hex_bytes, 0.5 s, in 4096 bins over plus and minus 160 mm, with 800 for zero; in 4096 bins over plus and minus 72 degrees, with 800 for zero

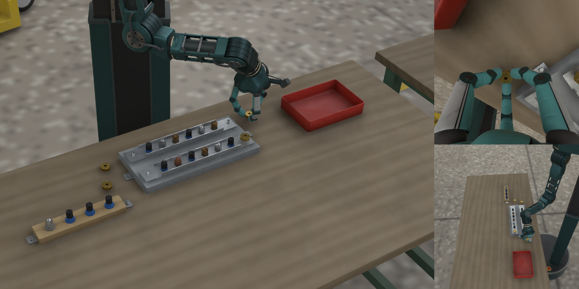R 137 1204 1645, 0 100 0, -68 0 -73, 18, tips 0 -18 152, 14 8 152, -15 9 152. Base. Camera 1229, 2 63 78, 100 -4 0

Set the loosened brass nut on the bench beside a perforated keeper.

80080184F7FB7FB803D488007278568DB891871729881862800800800
